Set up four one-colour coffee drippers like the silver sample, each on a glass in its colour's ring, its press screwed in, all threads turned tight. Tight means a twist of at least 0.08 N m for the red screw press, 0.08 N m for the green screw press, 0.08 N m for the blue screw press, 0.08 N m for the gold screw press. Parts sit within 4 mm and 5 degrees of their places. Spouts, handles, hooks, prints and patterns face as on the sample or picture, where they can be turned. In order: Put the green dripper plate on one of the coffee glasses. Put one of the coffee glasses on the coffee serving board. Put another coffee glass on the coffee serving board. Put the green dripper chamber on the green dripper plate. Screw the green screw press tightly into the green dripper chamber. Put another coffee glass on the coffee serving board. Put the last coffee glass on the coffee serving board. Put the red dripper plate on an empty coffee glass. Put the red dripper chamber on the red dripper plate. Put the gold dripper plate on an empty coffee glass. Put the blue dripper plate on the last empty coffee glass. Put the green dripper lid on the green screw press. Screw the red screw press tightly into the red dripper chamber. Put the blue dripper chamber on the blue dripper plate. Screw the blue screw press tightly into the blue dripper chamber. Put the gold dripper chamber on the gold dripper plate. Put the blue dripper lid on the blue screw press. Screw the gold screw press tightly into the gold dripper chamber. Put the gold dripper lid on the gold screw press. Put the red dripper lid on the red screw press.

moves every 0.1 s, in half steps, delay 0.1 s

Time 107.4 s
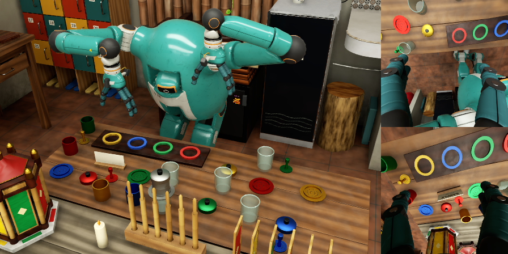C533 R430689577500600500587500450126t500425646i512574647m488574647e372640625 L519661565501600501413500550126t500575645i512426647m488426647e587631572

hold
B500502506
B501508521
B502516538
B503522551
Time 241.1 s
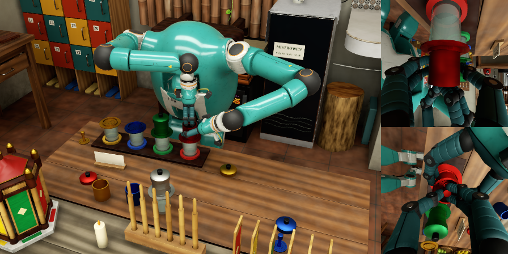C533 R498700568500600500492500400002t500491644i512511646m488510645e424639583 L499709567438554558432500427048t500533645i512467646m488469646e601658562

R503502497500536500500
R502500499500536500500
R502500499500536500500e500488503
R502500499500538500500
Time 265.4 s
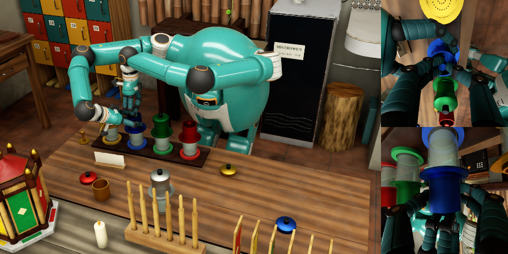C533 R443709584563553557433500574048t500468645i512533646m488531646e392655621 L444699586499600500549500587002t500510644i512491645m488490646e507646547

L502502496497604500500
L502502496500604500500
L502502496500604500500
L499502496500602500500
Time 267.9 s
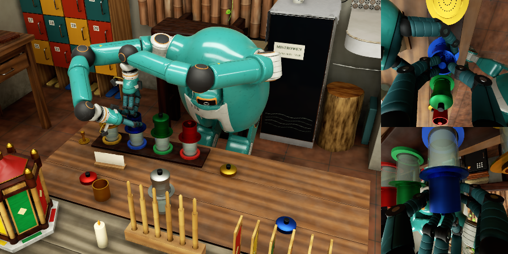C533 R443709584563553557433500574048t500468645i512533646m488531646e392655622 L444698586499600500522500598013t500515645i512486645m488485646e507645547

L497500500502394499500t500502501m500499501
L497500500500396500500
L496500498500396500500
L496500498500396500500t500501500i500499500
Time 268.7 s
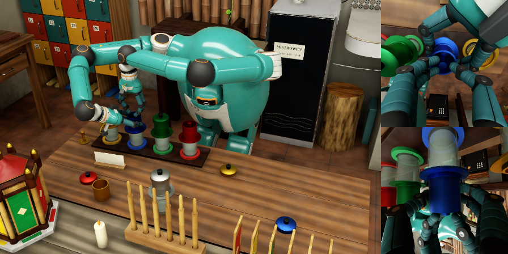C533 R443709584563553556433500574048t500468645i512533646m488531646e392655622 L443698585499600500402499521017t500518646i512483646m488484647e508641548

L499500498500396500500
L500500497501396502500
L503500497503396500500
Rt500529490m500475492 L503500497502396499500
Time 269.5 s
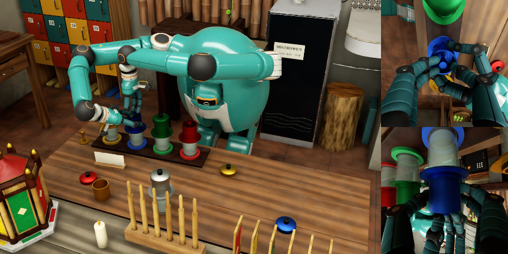C533 R443709584563553556433500574048t500467645i512533646m488531646e392655622 L443698584500600500473500404017t500518646i512483646m488484647e509635549

hold
L500500500
Lt500496500i500504500m500504500
L500504503t500495500m500505500
L500506503t500495500i500504500m500505500
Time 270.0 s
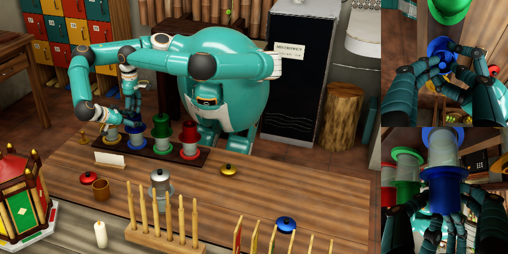C533 R443709584563553556433500574048t500467645i512533646m488531646e392655622 L443698584500600499477499403016t500517645i512484646m488484647e509635549

L500508500t500495500i500505500m500505500
L500506500t500499500m500505500
L500506500t500495498i500503499m500504499
L500504500502504499500t500484492i500511495m500511494
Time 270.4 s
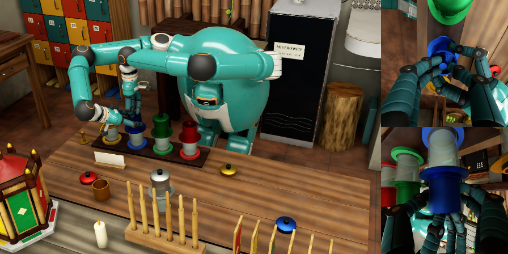C533 R443709584563553556433500574048t500467645i512533646m488531646e392655622 L443699584499600499477499403007t500513646i512488647m488489647e509635549

L499504498502522499500t500475486i500518491m500518490
L497504500500546500500t500472483i500520489m500520489
L498502501498572501500t500474484i500520490
L498502504498594501500t500475485
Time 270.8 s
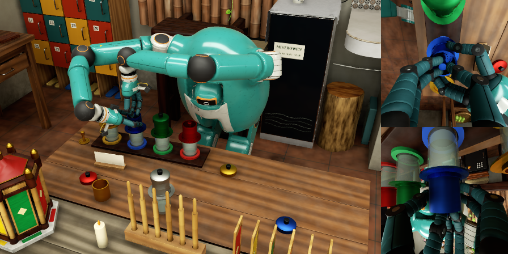C533 R443709584563553557433500574048t500467645i512533646m488531646e392655622 L443699584500600500460500408002t500510644i512490645m488491645e508637548

L497502503500602500500
L497502503499604498500
L498502504498604501500
L500500503498606501500
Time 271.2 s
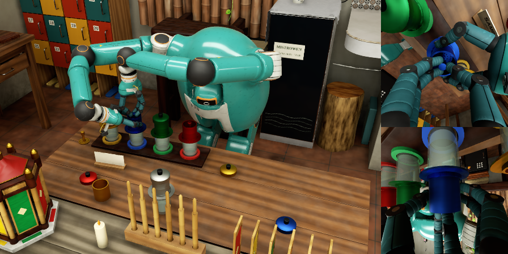C533 R443709584563553556433500574048t500467645i512533646m488531646e392655622 L443700584500600500409500458002t500510644i512490645m488491645e508640548

L500502503498606501500
L500502503498604501500
L501502504500604500500
L503502503500606500500
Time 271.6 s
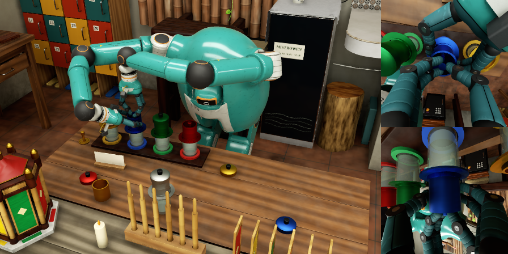C533 R443709584563553556433500574048t500467645i512533646m488531646e392655622 L443700585500600500406500535002t500510644i512490645m488491645e507642548

L503502503498606501500
L503502503498604501500
L501502502500604500500
L503502500500604500500
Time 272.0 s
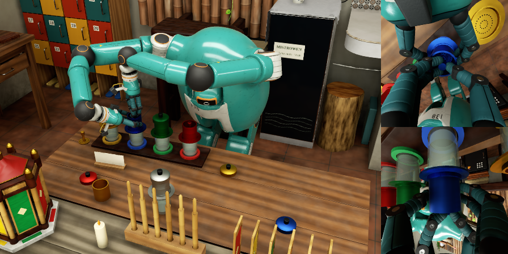C533 R443709584563553557433500574048t500467645i512533646m488531646e392655622 L443700586500600500459500591002t500510644i512490645m488491645e507644548

L503502500498604501500
L503502500498606501500
L502502499500606500500
L502502499500604500500
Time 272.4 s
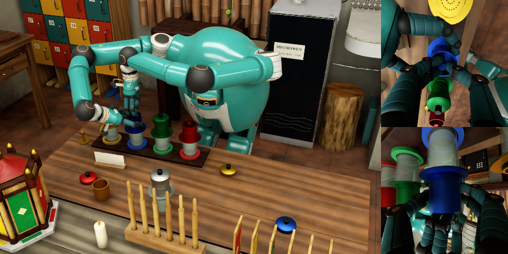C533 R443709584563553557433500574048t500467645i512533646m488531646e392655622 L444700586500600499535501594002t500510644i512490645m488491645e507646547

L502502499500604500500
L502502499500606500500
L500502497500606500500
L500502497500604500500
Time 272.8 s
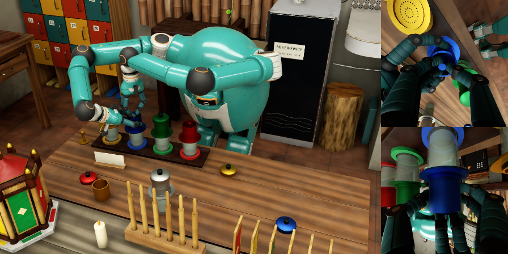C533 R443709584563553557433500574048t500467645i512533646m488531646e392655622 L444700585499600500591501541002t500510644i512490645m488491645e508647546

L500502497500604500500
L499502498500598500500
L499502498499562498500
hold
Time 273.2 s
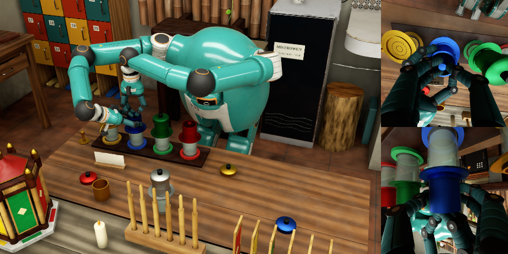C533 R443709584563553557433500574048t500468645i512533646m488531646e392655622 L444700585499600500594501466002t500510644i512490645m488491645e508649546

L500500500500504500500
hold
hold
L500498500t500481490i500516493m500515493
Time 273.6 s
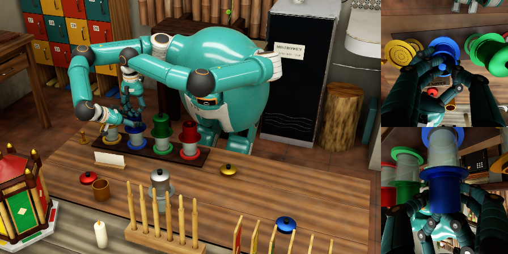C533 R443709584563553557433500574048t500467645i512533646m488531646e392655622 L444700584499600500590501457002t500510644i512490645m488491645e508649546

L500494500t500493497i500505498m500505498
L500490500t500501500i500499500m500499500
L500488500500496500500t500502500i500498500m500498500
L500490500500484500500t500503499i500497499m500497499
L501494502500466500500i500498499m500498499
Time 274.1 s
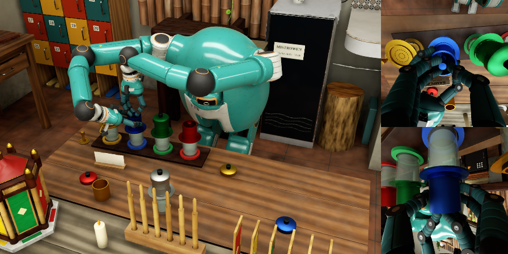C533 R443709584563553556433500574048t500467645i512533646m488531646e392655622 L444699584499600500591501458007t500512645i512487646m488489646e508648546

L501500502500436500500t500502500
L500502503502408499500
L500500503502396499500
L500500503500394500500
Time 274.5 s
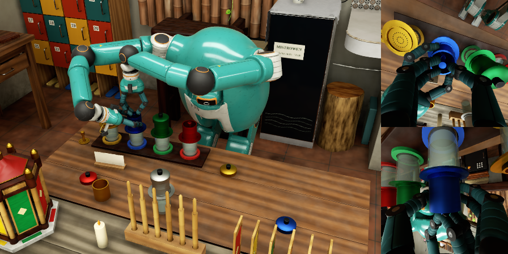C533 R443709584563553556433500574048t500467645i512533646m488531646e392655622 L444698585500600500600500502011t500514644i512485645m488486645e508647546

L498500504501394502500
L497500503501394502500
L497500503502396499500
L497500503502396499500
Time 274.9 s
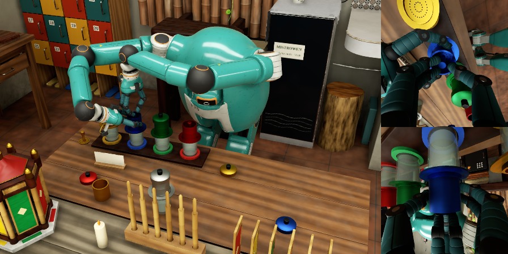C533 R443709584563553556433500574048t500467645i512533646m488531646e392655622 L444698585499600500568501573012t500515644i512485645m488486645e508645547

L497502500501394502500
L497502500501394502500
L497500500502394499500e503482503
L496498501502394499500m500499500
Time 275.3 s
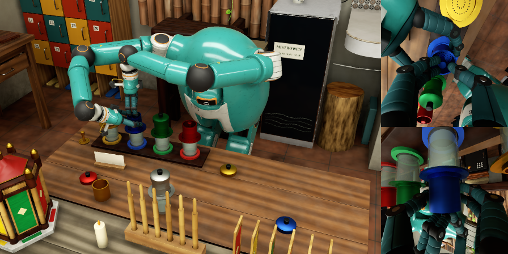C533 R443709584563553556433500574048t500467645i512533646m488531646e392655622 L444698586499600500496500600012t500515644i512485645m488486645e507644547

L496500498500394500500
L496500498500394500500
L497500497500394500500
L499500498501394502500t500501501i500499501m500499501
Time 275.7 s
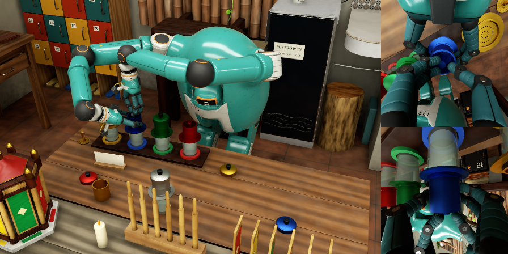C533 R443709584563553557433500574048t500467645i512533646m488531646e392655622 L443698586500600500426500567012t500515644i512485645m488486645e507641548

L499500496501394502500t500502501
L499500496502394499500
L500500497502394499500i500499500m500499500
L502500499500394500500t500501500i500499500
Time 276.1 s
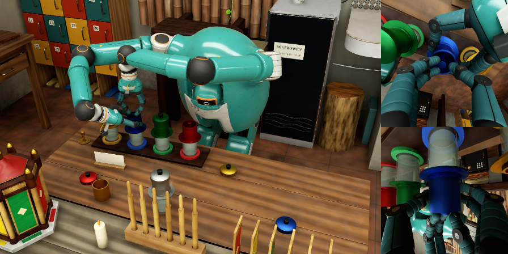C533 R443709584563553557433500574048t500467645i512533646m488531646e392655622 L443698585500600500400500494014t500516645i512484646m488484646e508638549

L502500496501394502500t500502500m500499500
L500500497503394500500
L503500497502394499500
L502500499500402500500
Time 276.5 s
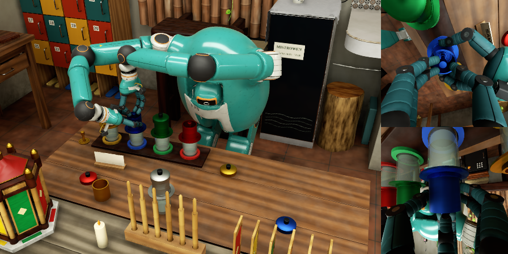C533 R443709584563553556433500574048t500467645i512533646m488531646e392655622 L443698584499600500434500425017t500518645i512483646m488484646e509636549

L502500499500438500500
hold
hold
hold
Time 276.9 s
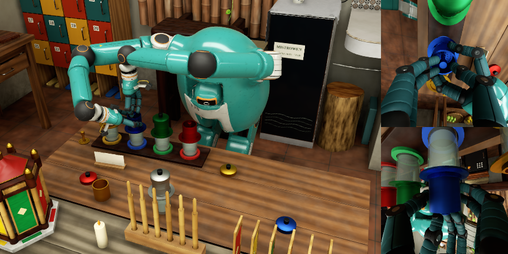C533 R443709584563553556433500574048t500467645i512533646m488531646e392655622 L443698584500600500476500403017t500518645i512483646m488484646e509633549

L498504501t500496500i500504500m500504500
L497506500
L499508498t500496500i500504500m500504500
L500506500t500496500i500504500m500504500
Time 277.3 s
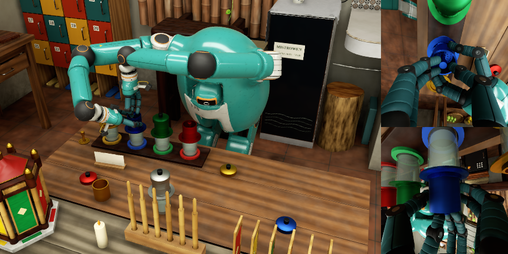C533 R443709584563553556433500574048t500467645i512533646m488531646e392655622 L443699584500600500476500403011t500515645i512486646m488487646e509634549

L500504500t500496500i500499500m500504500
L500504500500504500500t500498500m500505500
Ri500475494m500474491 L500502500500522500500t500496498i500504499m500503499
L498502501500544500500t500486493i500513495m500510495
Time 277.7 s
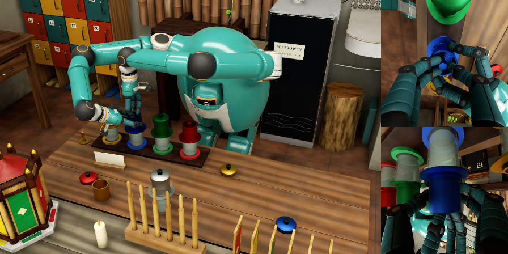C533 R443709584563553556433500574048t500467645i512533646m488531646e392655622 L443699584500600500473500404008t500513646i512486646m488490647e509634549

L498502501500572500500t500480489i500517493m500514492
L497500503498594501500t500481490i500515494m500513494
L497500503498602501500
L497500503500604500500
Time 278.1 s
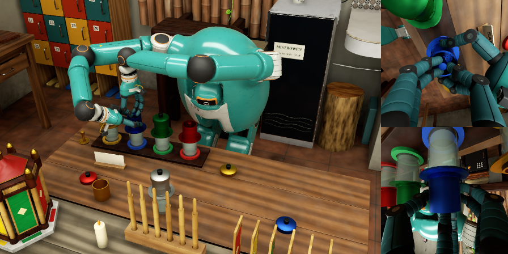C533 R443709584563553556433500574048t500467645i512533646m488531646e392655622 L443700584499600500424500434003t500511644i512488646m488492645e508637548

L497500503499606498500t500481490i500516493m500513494
L500500503498606501500t500482491i500515494m500512495
L500500503498604501500
L500500503498604501500m500511495
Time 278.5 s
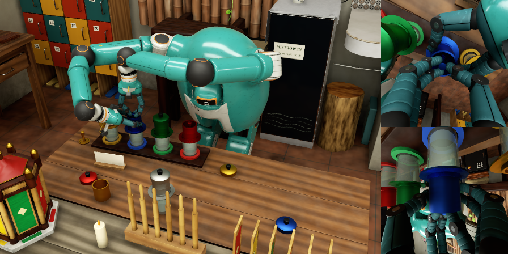C533 R442709584563553556433500574048t500467645i512533646m488531646e392655622 L442700585500600500400500507002t500510644i512488646m488493645e507640548

L500500503498604501500
L501500502500604500500
L503500503500604500500t500480490i500518492m500513494
L501500502498604501500t500481490m500512494
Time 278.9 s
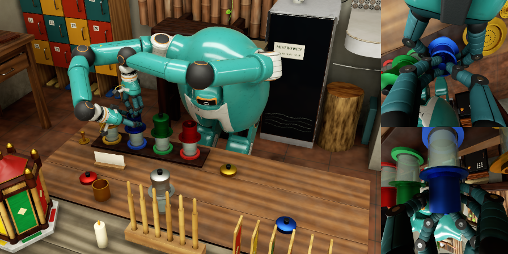C533 R442709584563553556433500574048t500467645i512533646m488531646e392655622 L443700586500600500434500575002t500510644i512488646m488493645e507643548

L503500500498606501500t500483491i500516493m500511495
L503500500500606500500t500481489i500519492m500513494
L503500500500604500500t500481490i500518492m500512494
L502500499499604498500t500482490
